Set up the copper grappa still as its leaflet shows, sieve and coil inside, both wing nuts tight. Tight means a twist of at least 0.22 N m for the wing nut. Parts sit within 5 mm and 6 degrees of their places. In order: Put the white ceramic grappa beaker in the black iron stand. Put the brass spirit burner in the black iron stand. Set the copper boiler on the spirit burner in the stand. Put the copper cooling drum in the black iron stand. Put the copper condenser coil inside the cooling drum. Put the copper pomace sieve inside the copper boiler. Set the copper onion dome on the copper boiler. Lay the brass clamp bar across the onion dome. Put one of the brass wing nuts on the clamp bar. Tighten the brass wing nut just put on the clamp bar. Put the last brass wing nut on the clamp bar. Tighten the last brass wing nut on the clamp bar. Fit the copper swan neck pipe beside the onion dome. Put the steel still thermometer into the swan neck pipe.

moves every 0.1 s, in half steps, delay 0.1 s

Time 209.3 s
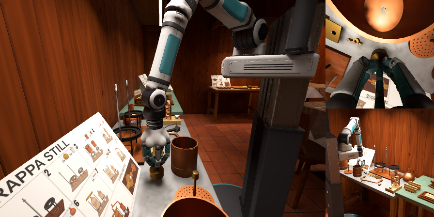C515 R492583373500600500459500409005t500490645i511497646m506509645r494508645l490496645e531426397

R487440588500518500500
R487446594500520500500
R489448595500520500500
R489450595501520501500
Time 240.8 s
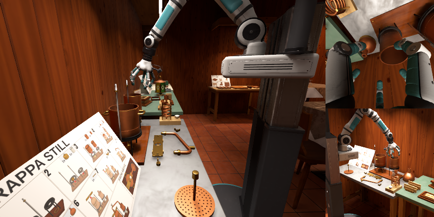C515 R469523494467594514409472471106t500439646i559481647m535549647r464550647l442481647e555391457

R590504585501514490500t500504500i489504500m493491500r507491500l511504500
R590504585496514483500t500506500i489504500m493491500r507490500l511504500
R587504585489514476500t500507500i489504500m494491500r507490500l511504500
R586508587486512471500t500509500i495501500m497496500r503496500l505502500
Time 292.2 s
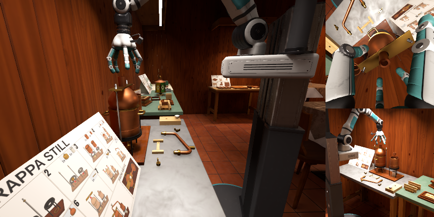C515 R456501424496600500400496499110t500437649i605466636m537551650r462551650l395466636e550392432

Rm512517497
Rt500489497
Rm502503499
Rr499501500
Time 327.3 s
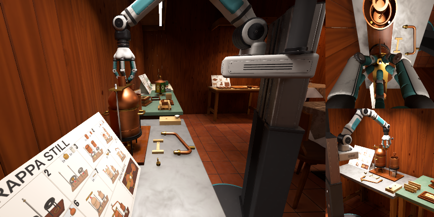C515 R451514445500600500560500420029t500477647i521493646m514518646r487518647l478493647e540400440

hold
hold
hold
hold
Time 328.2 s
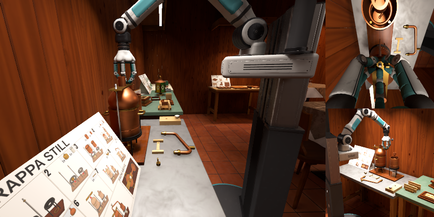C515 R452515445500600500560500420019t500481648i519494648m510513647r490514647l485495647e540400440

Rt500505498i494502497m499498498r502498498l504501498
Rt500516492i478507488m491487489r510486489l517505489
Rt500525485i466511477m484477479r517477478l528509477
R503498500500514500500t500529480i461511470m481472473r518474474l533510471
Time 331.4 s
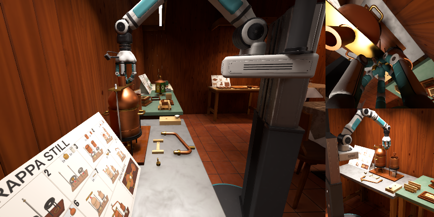C515 R453515447500600500524500597010t500483647i516489647m511507645r500508641l491504643e540400441

Ri464523467l528477482
Rl528475482
Rt501530478i465524466m474480474l529475481
Rt500518490i477515484m486486488r506486490l519488491
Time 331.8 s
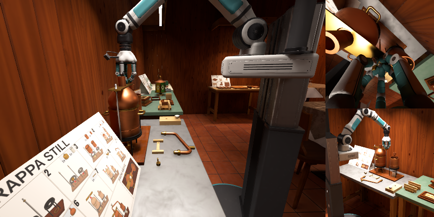C515 R453515447499600499526501597010t500483647i516489647m511508645r500508641l491504643e540399441

R500494500t500502499i497501499m498498499r501498499l502499499
Rt500499500i500499500m501500500r500501500l499500500
Ri500500499m500500499
Rt500500499i500501499m499500499r499500499l500498499
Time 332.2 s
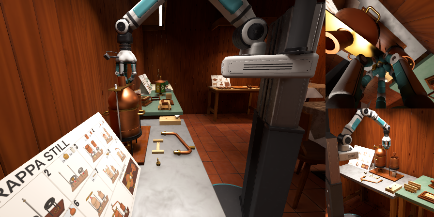C515 R453515447500600500527500596015t500481647i517487647m513509646r500510642l488506644e540399441

Rt500500499i501501499m499500499
R501496501500502500500t500497499i504500500m501502499r497502500l498496499
Rt500498499i502501500m499500499r499500500l500496499
R501478501500500500500t500497500i504500500m501502500r497501501l498495500
R503450500500496503500t500495500i508502500m502507501r492506503l490491502
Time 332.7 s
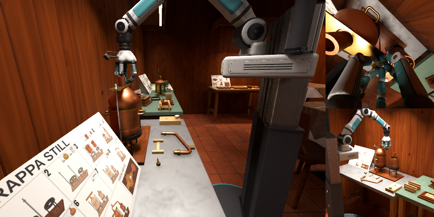C515 R453515447500600500528500596018t500478646i520487647m514510645r499511641l486505642e541399441

R528446487502476510500t500492500i511502499m504511501r488511504l484488502
R562466470504448517500t500490500i511501500m505514501r486513504l483487503
R580492460505432521500t500491500i508500500m505512501r488512503l488492502
R579512458508428521500r492508502l494496502
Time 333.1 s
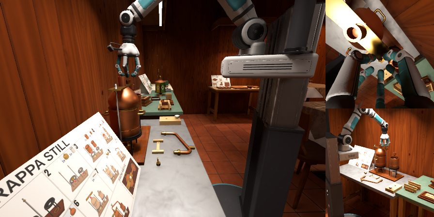C515 R461506442491600501501499600040t500469646i530489646m517522646r487522645l471492645e555388438

R572524460511428521500t500498500i501500500r495504501
R566530463514428521500
R563532463515424519500
R563536460518418513500
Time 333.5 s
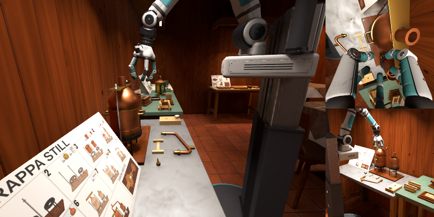C515 R476512433474597500449486585052t500465646i533489646m520527647r480527647l467490647e567382435

R560540460520416508500
R553546459523414505500
R546550458523414502500
R541554459524414500500
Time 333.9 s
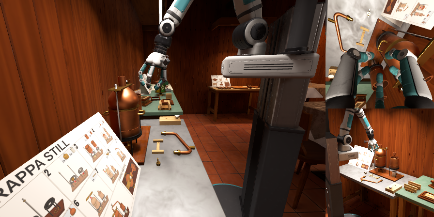C515 R488522424469595497410472533052t500465646i533489646m520527647r480527647l467490647e568382432

R532556459523412502500
R526560459521412503500
R518564460521414503500
R512566460523414505500
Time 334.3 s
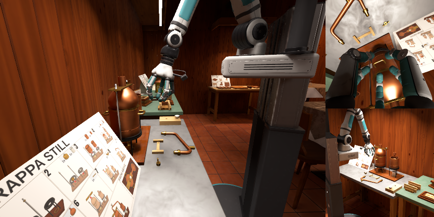C515 R494536414471596494411471465052t500465646i533489646m520527647r480527647l467490647e558387427

R507568460523412505500
R504570460521412503500
R501566463520420499500
R499560469520432493500
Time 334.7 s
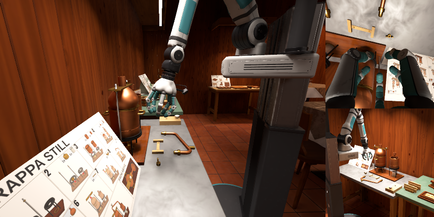C515 R495551405474596492454480413052t500465646i533489646m520527647r480527647l467490647e545397419

R497556470517438491500
R496556472514438488500
R495558473513438485500
R493574469513428480500
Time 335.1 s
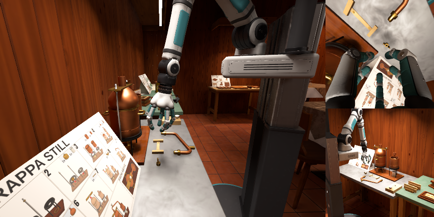C515 R494564399483598495496494400052t500465646i533489646m520528647r480527647l467490647e536408413

R490586466513426480500
R493574475509442484500
R499558489505462491500
R503534497501480496500
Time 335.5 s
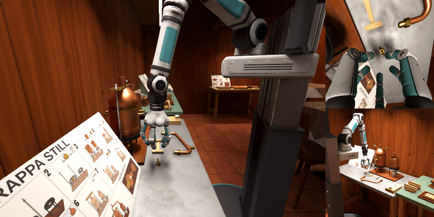C515 R492581393499600500543500410052t500465646i533489646m520527647r480527647l467490647e527425407

R501514501
R501502501
hold
hold
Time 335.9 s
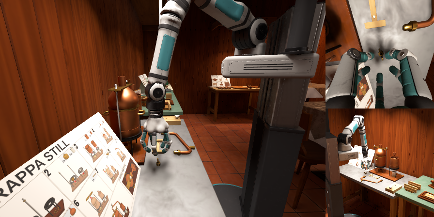C515 R492585393500600500548500412052t500465646i533489646m520528647r480527647l467490647e526427406

R501498501
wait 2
R501514501i500501500m499499500l501500500
R501532501t500504500i497502500m497497500r503497500l504501500
R501546501i496502500m497496500r503496500l505501500
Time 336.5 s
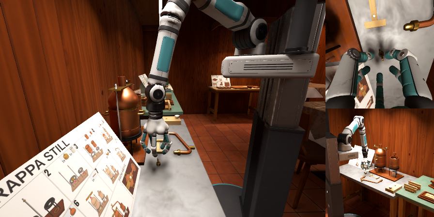C515 R492588393500600500548500412051t500466646i532490646m519527647r480527647l468490647e525430406

R503554503t500504500i496501500m497496500r503496500l505501500
R503550503t500504500i495501500m497496500r503496500l505501500
R504540501t500504500i496501500m497496500r503496500l505502500
R504528501t500504500i496502500m497496500r503496500l505502500
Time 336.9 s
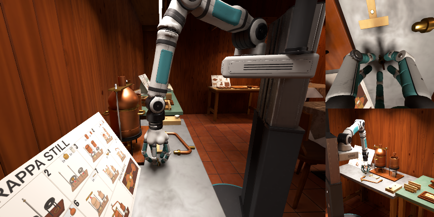C515 R492600393500600500548500412039t500472646i527491647m516522647r484522647l474491647e522440405

R501516501t500504500i495502500m497496500r503496500l505502500
R501506501t500504500m497495500r503496500l505502500
R501502501t500504500i495501500m497495500r503496500l505502500
Rt500504500i495501500m497495500r503496500l505502500
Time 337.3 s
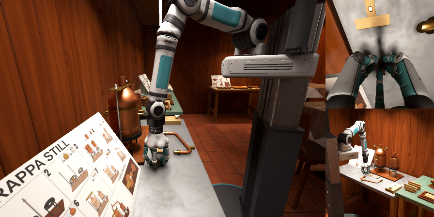C515 R492602393500600500548500412028t500477646i522493647m512517647r487518647l480494647e521442405

Rt500504500i495501500m497495500r503495500l505502500
Rt500504500i495502500m496495500r503495500l506502500
Rt500505500i495502499m499499499r504495499l506502499
Rt500505500i500500499r505495499l506502499
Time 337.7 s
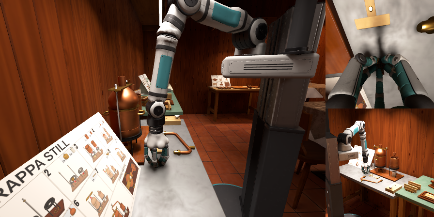C515 R492602393500600500548500412020t500481647i519494647m510514648r489513648l486496647e521442405

Rt500506500r505495499l506501500
Rt500506499r505495499l505501500
Rt500506499r504495499l500500499
Rt500501499r505494499l499500499
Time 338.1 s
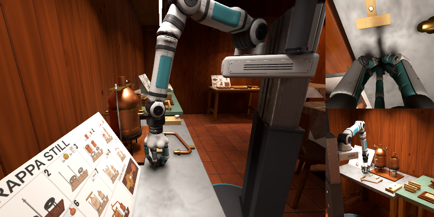C515 R492602393500600500548500412015t500485647i521493647m511515647r493510648l490496647e521442405

R504500501t500504498i495502498m496495498r504495497l506502497
Rt500509495i488504494m492490493r508490492l513505493
Rt500514492i482506490m489485490r511485487l519507489
R501496501t500515492i481506490m489485489r512484487l519507488
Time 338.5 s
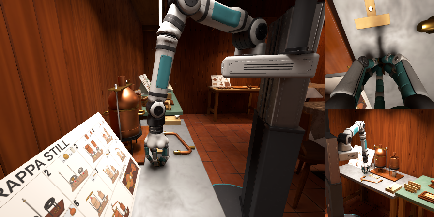C515 R492602393500600500548500412012t500486647i520494646m510514646r494509647l491496646e521442405

R501474501500498503500t500514492r511484487
R501448501499494507500
R504420501494488516500i481504489m489485489
R503402503491482524500
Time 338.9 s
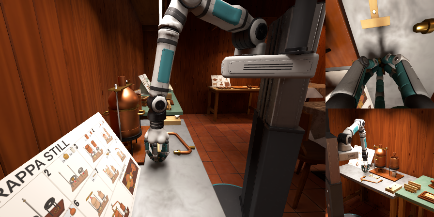C515 R492592393494600497552501415011t500487647i520494647m510514646r494508647l492497646e524432406

R500396503493478529500
R499396501494474530500
R493396502498472526500
R489396503502472518500
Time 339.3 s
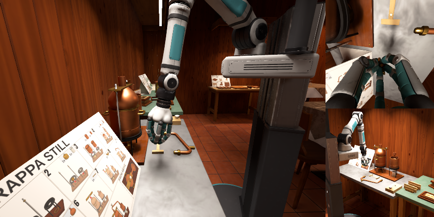C515 R490569393474596490566511426011t500487647i520494646m510514646r494508647l492497646e535411410

R483398504506472511500
R479400505509470505500
R471402506510470504500
R462404506510470507500
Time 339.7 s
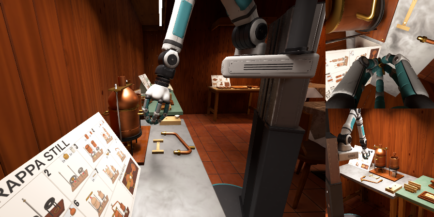C515 R485547393470595489580519444011t500487647i520494646m510514646r494508647l492496646e547396416

R458404505510470507500m490484490r510484488
R455406505510470504500
R454406506511470502500
R454408506513470498500
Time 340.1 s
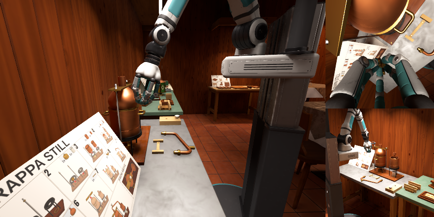C515 R475526394469595490590526466011t500487647i520494646m510514647r494508647l492496646e557388421

R453406504515472487500
R453406504516474477500
R449408505516476471500
R444416505511478470500
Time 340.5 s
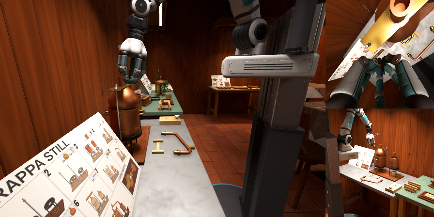C515 R464505395485599496598514488011t500487647i520494646m510514647r494508647l492496646e556389423

R443446503509482476500
R449478502506486484500
R465502503502492491500
R482512502501498496500
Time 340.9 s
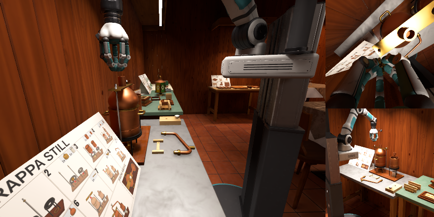C515 R453499396499600500600501499011t500487647i520494646m510514647r494508647l492496646e545397421

R493510502
R499504501
hold
Ri481504489m491484489r509484488l518507487
R503498500
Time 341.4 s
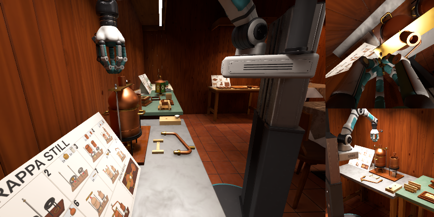C515 R452501396500600500600500499011t500487647i520494646m510514647r494508647l492496646e543398420

hold
Rt501513493m491484490
hold
R503500503
R504512501
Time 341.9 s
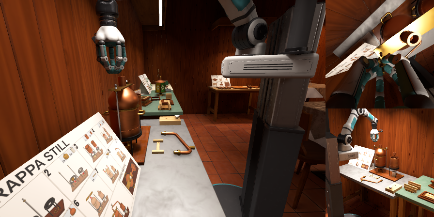C515 R452501396500600500600500499011t500486647i520494647m511513646r494508647l492496646e543399420

R506524500
R506534500
R504536501
R504530501
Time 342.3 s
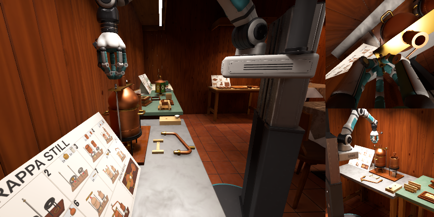C515 R452508396500600500600500499011t500486647i520494647m511513646r494508647l492496646e541401420

R504520501
R503510503
R503504503t501513492r508484489l518506487
hold
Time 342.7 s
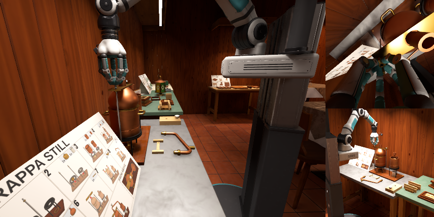C515 R452512396500600500600500499011t500486647i520494647m511513646r494508647l492496646e540402419

hold
Rt501513493
Rt501513493
Rt501513492
Rt501513492
R503498500t501513492
R503506500t501513493
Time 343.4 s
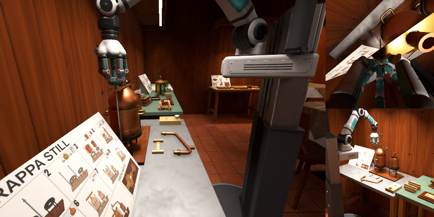C515 R452512396500600500600500499011t500486647i520494647m511514646r494508647l492496646e540402419

R503512503t501513493r507485489
R503512503t501513493
R501508501500506500500t502513492
R501502501500544500500t502513492i480504488
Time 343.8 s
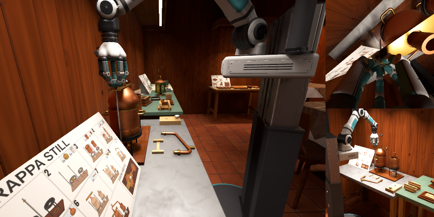C515 R452514396500600500600500498011t500486647i520494646m511514646r494508647l492496646e539403419

R499498501499582501500t502513492i480504489r507485490l518507487
R497500503499600501500t502513493m490485490
R497498503500602500500t502512493i481505489m488486490r511484488l518506488
R499498504500602500500t502512493
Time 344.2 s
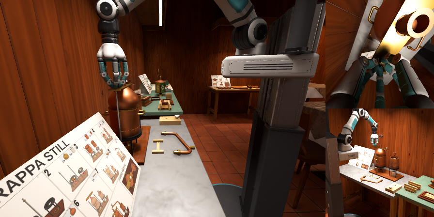C515 R451515396500600500581500441012t500486647i519493646m512513646r494509647l492497646e538403419

R499500504500604500500t502513493i481506489l519505488
R500498506500604500500t502513493r510484488
R502498507500602500500t502513493l519504488
R503500506500602500500t502513493m487487490l519504487
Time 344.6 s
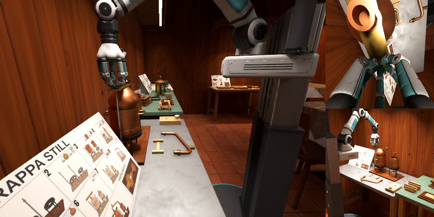C515 R451515397500600500515500401012t500486647i519493646m512513646r495509646l492497646e538403420

R503498506500604500500t502513493
R506498505500604500500t502513493
R506500505500602500500t502513493
R507500504500602500500t502513493
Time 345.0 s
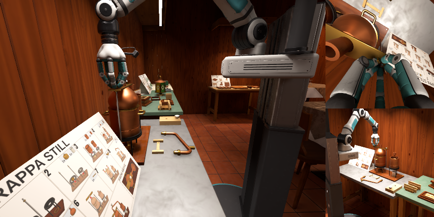C515 R451515398500600500440500420012t500486647i519493646m512513646r495509646l492496646e538403420

R507498504500604500500t502513493m487488490
R507500501500604500500t502513493i482506489
R507500501500602500500t502513492
R508498500500602500500t502513492i481507489m487488490l520504487
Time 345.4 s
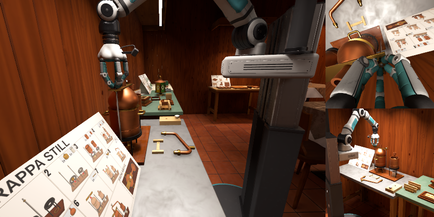C515 R452515399500600500401500486011t500486647i519493646m511513646r495509647l492496646e539403420

R507498498499604501500t502513493
R507498498499604501500t502513493i481506489r510484487
R506498497500602500500t502513493
R506498497500602500500t502513492
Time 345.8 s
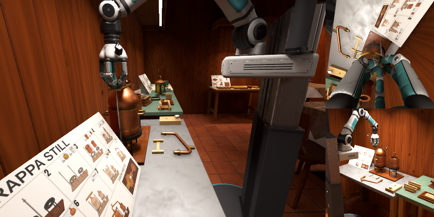C515 R453515399500600500420500560011t500486647i519494646m511513646r495509647l492496646e539402420

R504498496499604501500t502513493
R504498496499604501500t502513493
R503498494500602500500t502512493
R501498496500602500500t502512492r511484487
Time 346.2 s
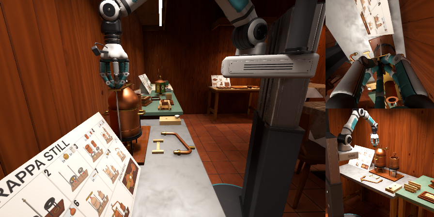C515 R454515398500600500487500599011t500486647i519494646m511513646r494509646l492496646e540402420

R501498496501602501500t502512492i481505489
R500498494501604501500t502512493
R498498496499604501500t502512493
R499498499499602501500t502512494
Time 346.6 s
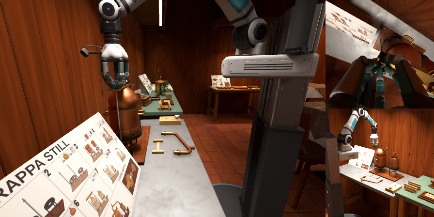C515 R453515396500600500561499579012t500486646i519494646m511514646r495509646l492496646e539402419

R499498499500576500500t502512494m487488491
R500498500500534500500t502512493
Rt502512493i481504490
Rt502512493
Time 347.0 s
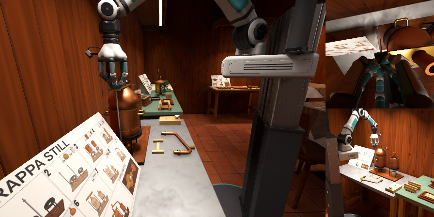C515 R453515396500600500589500545012t500487646i519494646m510514646r494509646l492496646e539403419

Rt502511494i482504490m488488491l519504487
Rt501505497i491502496m494494496r506492495l510502495
R501496501t500499500i499500500m500499500r500500501l500500501
Ri501500500m500501500r500501500l499500500
Rr500500499
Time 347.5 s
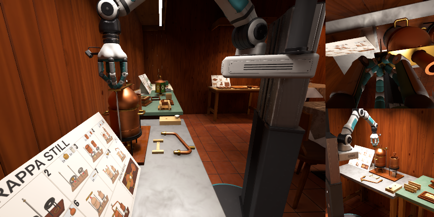C515 R453515396500600500589500545015t500485647i521494647m511516647r493510648l490496647e539402419

Rt500500499i500500499m500500499r500500499l500500499
Rt500499499i501499499m501501499r500501499l499499499
Rt500495500i505498500m503504500r497504499l495498500
R504496501t500493501i506497500m505506500r493509499l490497500
R504478501t500494500m504504500r493509499l490497500
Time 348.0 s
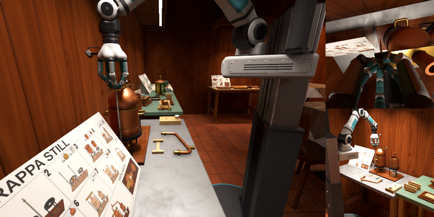C515 R453515396500600500589500546024t500481647i525493646m514519647r491514646l486495646e539402419

R504458501500496500500t500497500i501499500m501501500r496505500
R503462503500464500500i499500500m499499500
R504482504500426500500i498500500m498498500
R503494506500406500500i497501500m498498500r500499501
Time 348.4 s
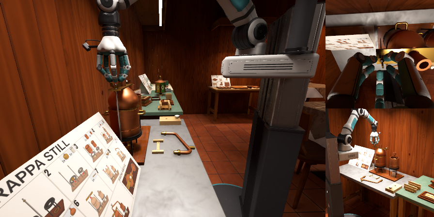C515 R453508396500600500573500569031t500478647i526492646m515520647r486519646l479493646e541400420

R503496506500400500500i497501500
R503496506499398501500i497501500
R503496506499398501500i497501500
R502496504500400500500
